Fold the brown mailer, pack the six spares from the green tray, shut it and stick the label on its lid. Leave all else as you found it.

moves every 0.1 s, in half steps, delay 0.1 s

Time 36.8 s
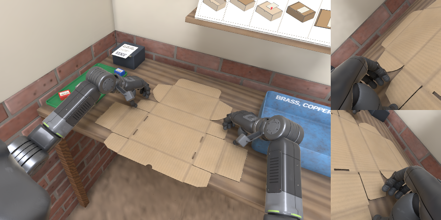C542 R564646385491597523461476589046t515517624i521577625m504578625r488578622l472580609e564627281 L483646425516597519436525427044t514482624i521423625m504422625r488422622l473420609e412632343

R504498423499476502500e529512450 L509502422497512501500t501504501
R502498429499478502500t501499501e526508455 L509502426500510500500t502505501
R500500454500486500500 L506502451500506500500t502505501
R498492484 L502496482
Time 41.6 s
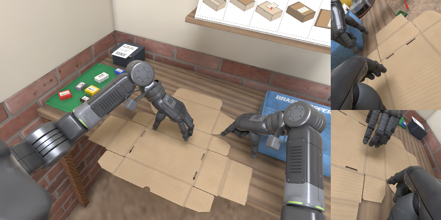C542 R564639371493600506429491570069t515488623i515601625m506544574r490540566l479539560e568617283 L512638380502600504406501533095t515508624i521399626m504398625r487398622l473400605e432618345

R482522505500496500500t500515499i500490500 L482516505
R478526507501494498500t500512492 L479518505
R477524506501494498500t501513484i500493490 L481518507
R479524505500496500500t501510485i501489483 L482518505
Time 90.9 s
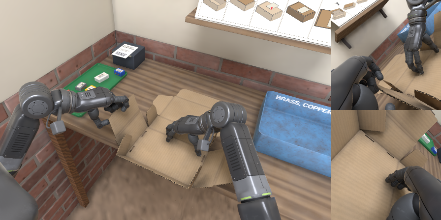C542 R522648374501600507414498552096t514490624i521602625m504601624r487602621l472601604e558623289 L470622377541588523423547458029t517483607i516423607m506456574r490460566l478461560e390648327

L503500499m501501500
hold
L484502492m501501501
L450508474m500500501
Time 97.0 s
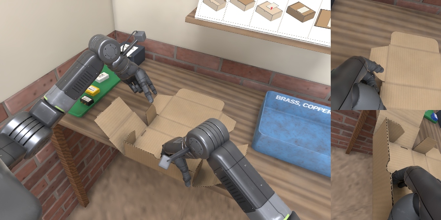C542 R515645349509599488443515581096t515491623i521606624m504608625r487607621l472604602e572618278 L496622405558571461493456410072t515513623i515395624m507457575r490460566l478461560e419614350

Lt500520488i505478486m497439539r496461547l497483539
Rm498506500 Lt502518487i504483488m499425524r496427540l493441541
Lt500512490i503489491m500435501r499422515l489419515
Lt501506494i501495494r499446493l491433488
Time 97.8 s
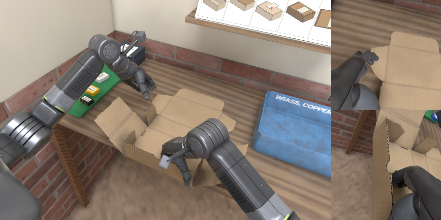C542 R515645349509599489443515581096t516492623i521606624m504608625r487607621l472604602e572618278 L496622405558571461493456410096t515536606i521370607m504370608r487372606l469378588e419614350

hold
Lt501500500
Rm498505500
Rm498504500
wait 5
Rm498503501
hold
hold
hold
hold
Rt499501500m498503501
hold
hold
Rt499500500m498502501
hold
hold
hold
hold
Rm499502501
hold
hold
hold
hold
Rm498501501
hold
hold
hold
hold
Rm499501502
hold
hold
Rt498501500
hold
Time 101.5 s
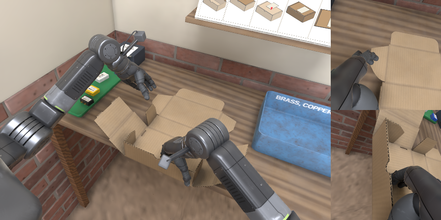C542 R515645349509599489444514581096t515492623i521606624m504607626r487607621l472604602e572618278 L496622405558571461493456410096t515536606i521370607m504369608r487369604l469375583e419614350

hold
hold
Rt499500500
Rm498501501
hold
hold
hold
Rt500501500
Rm499501500
hold
hold
hold
Rm499500502
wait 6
L498526496500498500500t500496505i500505505m500506505r500505505l501504505
Rm499500502 L496554495t500489509i500511509m500511509r500510509l502509510
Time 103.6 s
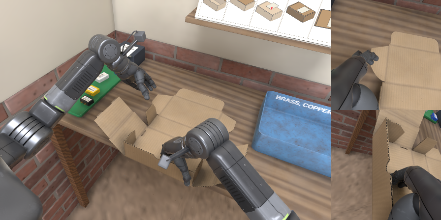C542 R515646349509599489444515581096t516492623i521606624m504607625r487607621l472604602e572618278 L496622405558571461493456410096t515536606i521370607m504369608r487369604l469375583e419614350

L496568492500498500500t500489509i500513510m500512510r500511509l502510511
R503520495491500496500m499499502 L496560492t500490507i500514509m500512509r500512509l502511510
L496546488t500494504i500506504m500506504r500505504l501505504
L500530483t500496502i500505503m500506503r500505503l500504503
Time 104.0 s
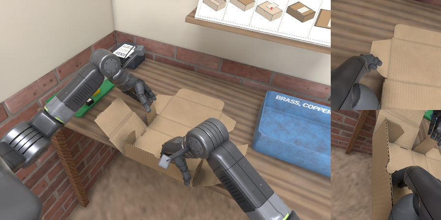C542 R515645349509599489444514581096t516492623i521606624m504607625r487607621l472604602e572618278 L495633404559571462494456410096t515525616i521384618m504382619r487381614l472386595e416622347

L503512481t500496502r500503502
L506504480t500498502i500501501m500502501r500503502
L511498483t500494501i500507503m500505501
L514500483t500503498i501500500m500500501
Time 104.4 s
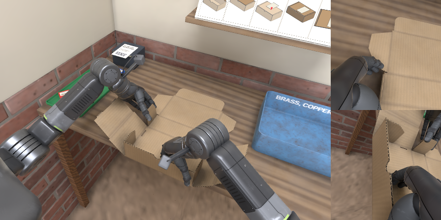C542 R515645349509599489443514581096t516492623i521606624m504607625r487607621l472604602e572618278 L496637400559571462494457410096t515519619i521388620m504388622r488386618l472392600e414626345

L514500483t500499500m500499500
L510498485t500501500
Rm498499502 L503496485501502498500
L496492485503504499500i499501501
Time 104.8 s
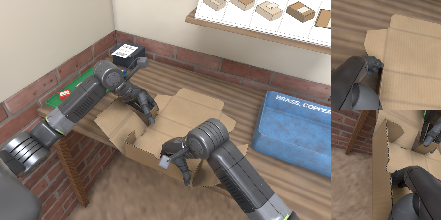C542 R515646349509599489443514581096t516492623i521606624m504607625r487607621l472604602e572618278 L498638397559571462494457410096t515518619i522387620m504387622r488387618l472392600e415627345

L491490484503508499500
L491486482504510501500i497505502m500502501
L487486479506510499500i497507503m500503501
L487484477506512499500i497509503
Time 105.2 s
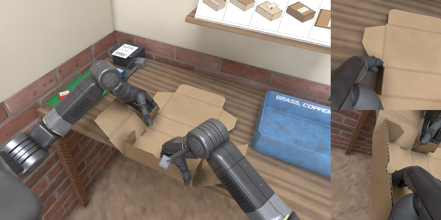C542 R515645349509599489443514581096t516492623i521606624m504606625r487607621l472604602e572618278 L497636394558572462490459409096t515518619i523382618m504386621r488387618l472392600e413628344

L486482474503512499500i496510504
R503520495 L487478472502512501500i496512505m501504501
L487480469500510500500i496513505
Rm497501501 L483482467501510498500i496514505
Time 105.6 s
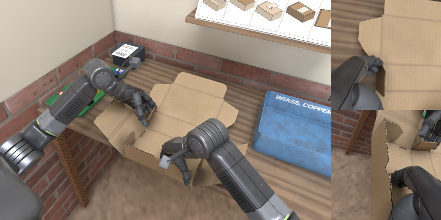C542 R515645349509599489443514581096t516492623i521606624m505606626r487607621l472604602e572618278 L494632390555574460483463409096t515518619i523382618m503386622r488387618l472392600e410629344

L484486463503510499500i496514505m502504501
L483492460503510499500i495514505
L485498458504508498500i495514504
Rm497501501 L483504457507506497500i495513504
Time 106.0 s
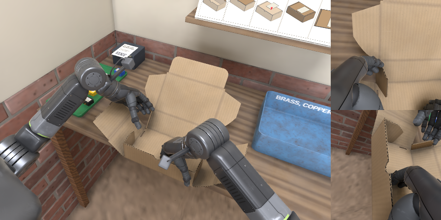C542 R515645349509599489443514581096t516492623i521606624m505606625r487607621l472604602e572618278 L491628384553574460477467408096t515518619i522387620m504389622r488387618l472392600e406630344

L483510457509504494500e462528482
L485516458508504491500m502500500
Rm497502501 L486520464507504490500
L488522468505504489500i497505501m502499499l500498499
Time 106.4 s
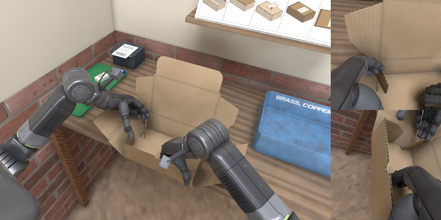C542 R515645349509599489443514581096t515492623i521606624m504606625r487607621l472604602e572618278 L487629377556575465474476407096t515518619i520393622m504390623r488387618l472392600e399636340

L489522473507502490500i497504501m502499500
L490524479512502489500i497502501m502499500
L494528484518502488500i497502501
L497532491523500487500i496503501
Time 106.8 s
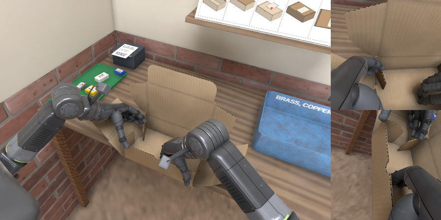C542 R515645349509599489443514581096t515492623i521606624m504606625r487607621l472604602e572618278 L485632372562573471471486405096t515518619i521392622m504387622r488387618l472390598e392643333

L504530493519490489500i496503501
L509526494512482493500i495503501
L516520494504472498500i495503500
L521518495497466501500i494504500m501501501
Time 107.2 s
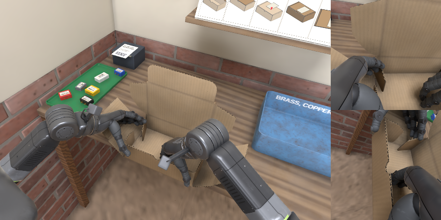C542 R515645349509599489443514581096t515492623i521606624m504607625r487607621l472604602e572618278 L485636371570570487477505403096t515518619i523389622m504387622r488387618l472390598e388650325

L522516496494462501500
L522516496493464500500i493503501
L516514498493476500500
Li492503501m501502501
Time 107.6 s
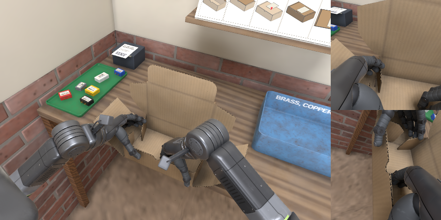C542 R515645349509599489443514581096t515492623i521606624m504607625r487607621l472604602e572618278 L489636370572569506501507400096t515518619i523389621m504387622r488387618l472390598e397655321

Rm498501502 Lm501503501
hold
Li491503500m501504501
hold
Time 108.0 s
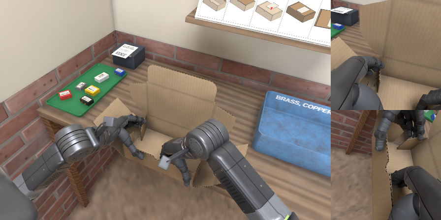C542 R515645349509599489443514581096t515492623i521606624m504607626r487607621l472604602e572618278 L490636370572569509506507400096t515518619i523389621m504386622r488387618l472390598e399656320

Rm499501501 Li491503500
Li491503500
Lt501500501m502505501
Li490503500
Li490502500
Rm498500500 Lm502505501
Lm502506501
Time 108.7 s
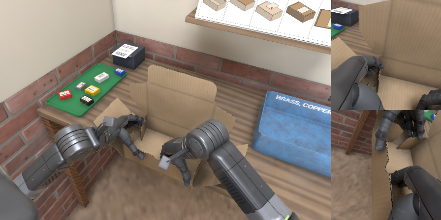C542 R515645349509599489443514581096t515492623i521606624m504607625r487607621l472604602e572618278 L490636370572569509505507400096t515519620i522389621m503386622r488387618l472390598e399656320

L501516503t500498500i490502500
Rt500500501 Lm503506502
hold
L501516503492498502500m503507502
Rm499499502 Li489502500
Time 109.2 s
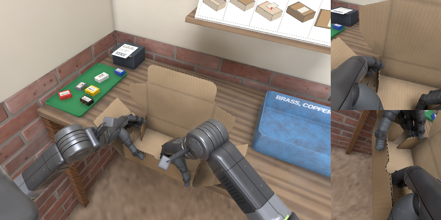C542 R515646349509599489443515581096t516491623i521606624m504607624r487607621l472604602e572618278 L490636370572569509505507400096t515518620i522389621m503386621r488387618l472390598e399656320

Rt500501500
Lm504508502
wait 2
Li489501499m504509503
Rm498499502 Lm504509502
Li488501498
Lm504510502
hold
Rm499499502 Lm505510503
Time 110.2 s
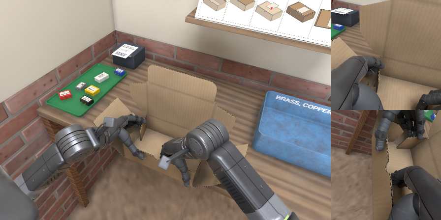C542 R515645349509599489443514581096t516492623i521606624m504607625r487607621l472604602e572618278 L490636370572569509506507400096t515518620i522389621m503386621r488387618l472390598e399656320

hold
hold
Li487500499m505511503
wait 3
Lm506512503
Li486500498
Rt499500500m498498502
hold
Li486499498m506513503
hold
hold
Li485499497m506513502
Rm499499501
Lm507514503
R504520498
R501514498491508496500 L503516502492498502500i485498497
R497508498491514496500 L506516502492494502500t499499501
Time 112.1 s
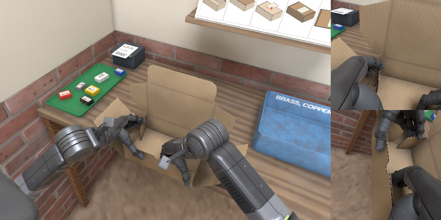C542 R515645349509599489444514581096t515492623i521606624m504607625r487607621l472604602e572618278 L490636370572569510506507400096t515518620i522389621m503387622r488387618l472390598e399656320

R495502497491516496500t500498500m498498501 L506514502492492502500m507514503
R494494498492518497500t500497500 L506514502490492501500m507515502
R498462499495514497500t500497500 Lt501497501i484497496
R503424499500510500500t500498500 Lt502497501
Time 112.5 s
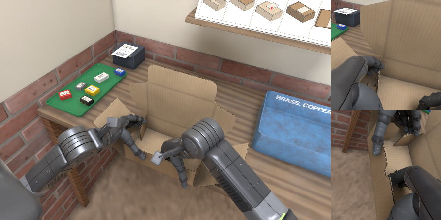C542 R514644348508598485454517587096t515489623i521606624m503606626r487607621l472604602e571618279 L490636370572569512511507401096t513520619i522390621m503387622r488387618l472390598e401656320

R517408497509504504500m501501499 L500516500t502497501
R533418493518500509500 Lt502496501
R551432489524496514500 Lt502496501i483496496
R562440486530494516500t500506501i500498501m501498500r500498500l500499501 Lm508515503
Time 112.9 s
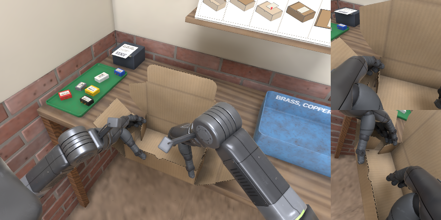C542 R519627348503600493455507589096t515488623i521606624m503606625r487607621l472604602e574612278 L490636370572569513511507401096t514519619i522390621m503387622r488387618l472390598e401656320

R571446480532494517500t500512501i500492501m501492500r500492500l500495503 Lt502497501i483496496
R573450474532494517500t500515501i500489501m500488500r500488500l500491505 Li483496496
R578458470530496516500t500513500i500488500m500488500r500488500
R582468471530498513500t500512500i500488500m500488500r500488500l500492504e533498390 Lt502498501m508516503
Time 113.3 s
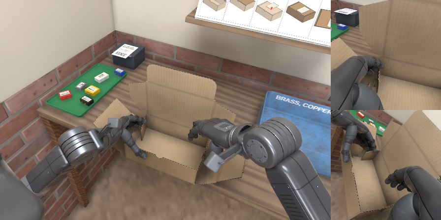C542 R533616344491598517452481586080t515501624i521596625m504596625r487597622l472598606e583612261 L491636370571569513511507401096t515518620i522389621m503387622r488387618l472390598e401656320

R586482476530502508500t500513500i500488500m500488500r500488500l501490503 Li482496496
R587496481531508504500t500513500i500488500m500488500r500488500l501489502
R589514490530512498500t500506500i500488500m500488500r500488500l500489501 Lm508517503
R589526497531516494500t500503500i500495500m500495500r500495500l500490500
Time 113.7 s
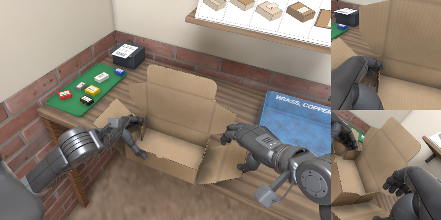C542 R551613340487591538456460580050t515516624i521581625m504582625r487582622l473585609e588612239 L491636370571569513511507401096t515518620i522389622m503387622r488387618l472390598e401656320

R590532503529518493500t500502500i500495500m500495500r500495500l500496500 Lt501498501i482495495m509517503
R585532502527518492500t500499500i500499500m500499500r500497500l500496500 Li482495494
R557522502519514493500t501510498i500493499m500496499 Lm509518503
R523510501t500500499i500499500m500499500 Li481495494
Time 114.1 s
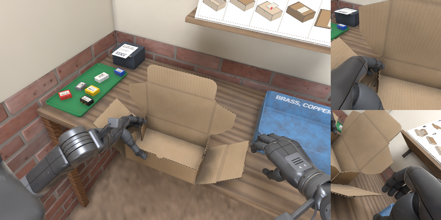C542 R570619340498582557463446576043t515518624i521575625m504576625r487576622l473578609e588610222 L491636370571569513511507401096t515518620i522389622m503387622r488387618l472390598e401656320

Rt500509498i500495499m500497499 Li481495494
Rt499497501i500502500m500500501 Lt501499501
hold
Li480495494m509519503
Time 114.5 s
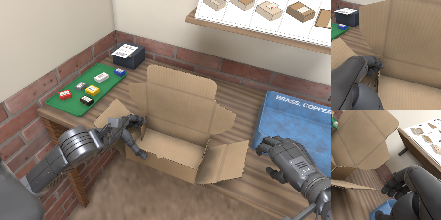C542 R571619340499581558464445575036t515523624i521572625m504574625r487575622l472577609e588609219 L491636370571569513511507401096t515518620i522389621m504387622r488387618l472390598e401656320

Lt501498500i480494494
R495500504
hold
Li479494494
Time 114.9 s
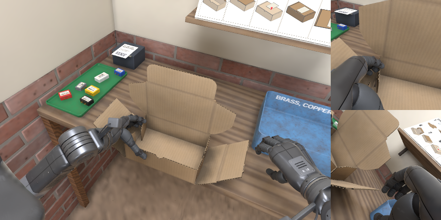C542 R571619340499581558464445576039t515520624i521574625m504575626r487575622l472577609e588609220 L491636370571569513511507401096t516518620i522389621m504387622r488387618l472390598e401656320

hold
Lt500499500m509520503
hold
R498514506500498500500
R500542514500496500500
R497560522503494499500 Lm509521503
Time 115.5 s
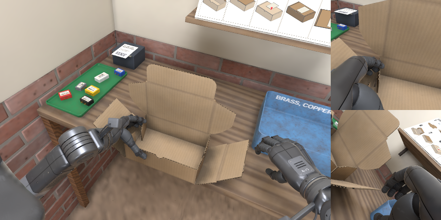C542 R571620341499581558463445575039t515520624i521574625m504575626r487575622l472577609e588610220 L491636370571569513511507401096t516518620i522389621m504387622r488387618l472390598e401656320

R488552525506492499500 Li479494493
R475528527508490498500
R459502528512490496500 Li479493493
R449486529518488495500 Lt500499501
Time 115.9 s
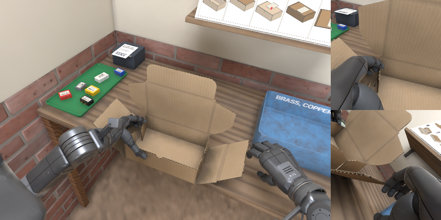C542 R569630345496579561459443571039t515520624i521574625m504574626r487575622l472577609e586618224 L491636370571569513511507401096t515518619i522389621m504387622r488387618l472390598e401656320

R444478530518488495500e490526529 Lt500498501i492496498m504508502r500504502l500504503
R441476530518488498500i501501501e490524532 Lt500494502i497501500m501505501r500505503l500505503
R441478530518488498500 Li498502500m501503501
R442488529517488497500 L499514502493498500500i498502500r500503501l500502502
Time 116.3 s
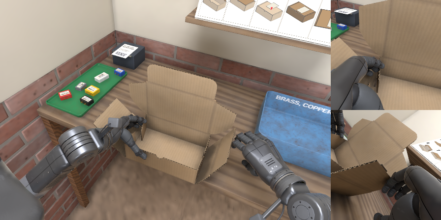C542 R558626352493571570452436560039t515520624i521574625m504574626r487575622l472577609e584624230 L491636370571569513511507401096t515518620i523389621m504386621r488390620l472393601e401656320

R441494528518488495500 Lt500496501i497503501
R439506526516488494500 Lt501495502i496506503
R443512527516488494500 Li496507503
R451518527514486493500
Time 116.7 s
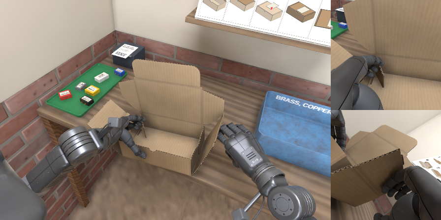C542 R547624358488562578446430547039t515520624i520573626m504574626r487575622l472577609e580631237 L490637370571569513512506401096t514515621i525383618m502386621r488393621l472397603e401657319

R463528523513482492500i501502500m500500499 Lt501498501
R471534519511480491500 Lt501499500i496504501m502503501
R474538517507482490500i501503500 Lt501501499
R477536513500486486500i502505500m501502500 Li496503501
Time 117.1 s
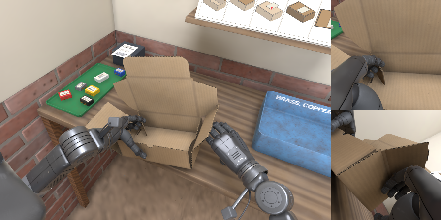C542 R540628363482554582438429533038t515520624i520572625m504573625r487575622l472577609e572641243 L490637371571569512512505401096t514514621i525386620m501386621r488393621l472397603e401657319

R482526509494490477500 Li496504502
R486516507488494468500 Lt501496502i496507503m504503502
R488510504484498463500i501504501 Lt501492503i496509504m503504502
R487506501484500463500i501504501m500502501
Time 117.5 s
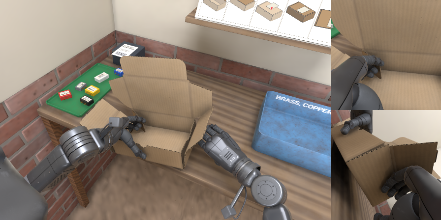C542 R537634365483558579427439530039t515520624i521574625m504574625r487575622l472577609e572640248 L490638371571570512512505401096t514515620i524385619m501389622r488393621l472397603e402657319

R490504501485500461500 Lt501497501i498503501m501501500r500501500
R492504502485500461500m499500500 Lt501501500m501500500r500502500l499500500
R491504503484500463500i500501500m500499500 Lt500503499i500499500
R491504503484500463500i499499500 Lt500505498i500497499m500497499r500493497l500493495
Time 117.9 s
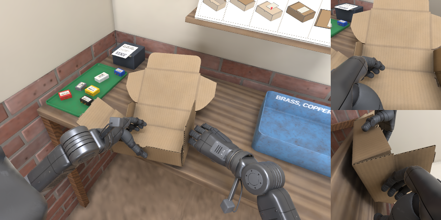C542 R536636365500569573414464535041t515520624i522577626m504575626r487575622l472577609e577631253 L491638370571570511512504401096t515510623i521392622m504391623r488394621l472397603e402657319

R491506503486500464500i499498500 Lt500508498i500496499l501494496
R491510503488500471500i499497500 Lt500506498m500497499l501494496
R493520503492500480500m500502500 Ll500497498
R494520501495500489500
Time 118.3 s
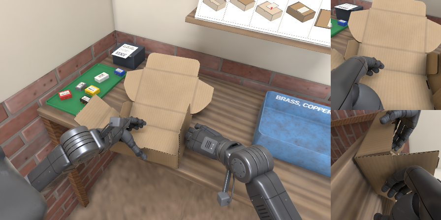C542 R535638366518574565408489538040t515520624i521575626m504573625r487575622l472577609e578626260 L491638370571570511512504401096t515517620i521388621m504389622r488388618l473394601e402657319

R496514499496500495500m500502500
Ll499497498
Rm500502500
Rm501502500 Ll499497498
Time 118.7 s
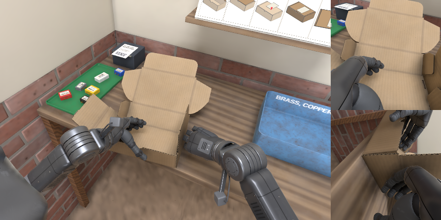C542 R535641366522574563408494538039t515520624i521574626m504574625r487575622l472577609e577627261 L491638370571570511512504401096t515518620i521388621m504388622r488387618l473393600e402657319

R501498498 Ll499499499
R519494493m501503500 Ll499498498
R539492488
R552488484 Ll500499499
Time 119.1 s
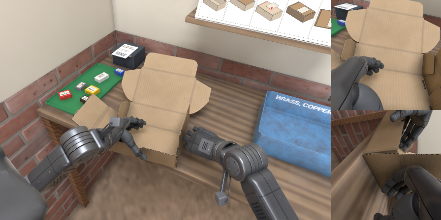C542 R536641366521574563408495538040t515520624i521574626m505575625r487575622l472577609e577626260 L491638370571570511512504401096t515518620i521388621m504388622r488387618l472392600e402657319

R556486482 Ll499495495
R558480481m499500500 Ll499494495
R557476480m499498500 Ll499493494
R555468479 Ll500498497
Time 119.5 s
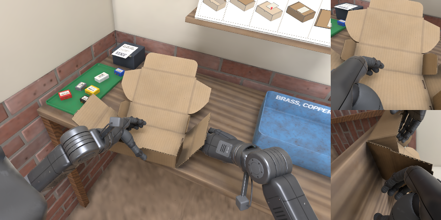C542 R548638363521574563408494538041t515520624i521574626m505576625r487575622l472577609e581623254 L491638370571570511512504401096t515518620i521388621m504388622r488387618l472391599e402657319

R552462480499500502500t500497500i500502500m500501500r500502500l500502500e517470478 L499500497t500502499i500499499m500498499r500498499l499495494
R541454482494502506500t500492500i500508500m500507500r500507500l500508500 L499498494t498505497i500495496m500495496r500495497l499491491
R529446486487504508500t500487500i500513500m500513500r500513500l500513500 L497494491l498490490
R516438491480508515500t500483500i500516500m500516500r500516500l501513499 L494492484t499503498l498492491
